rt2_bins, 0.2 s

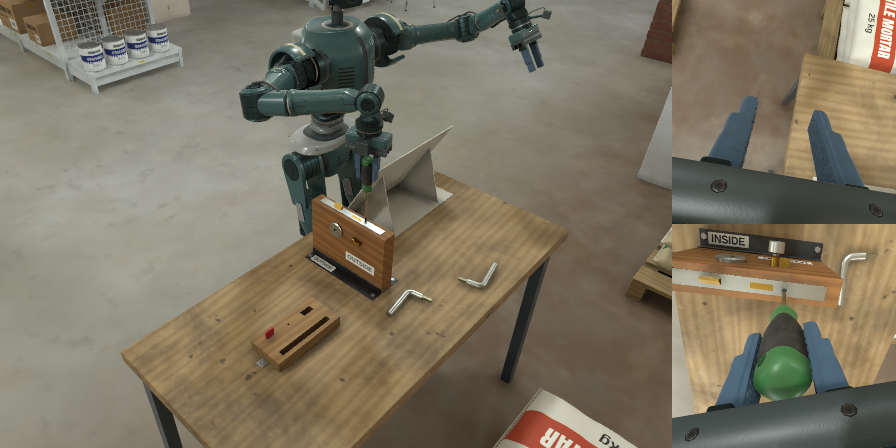R 482 -357 363, 1 -1 -100, 94 34 0, 33. L 543 381 466, 57 0 -82, 1 -100 0, 43. Base. Camera 1282 -1297 1131, -56 57 -60, 72 70 0

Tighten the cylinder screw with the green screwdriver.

0 127 128 128 129 128 39 254 128 128 128 128 128 128 155 128 128 128
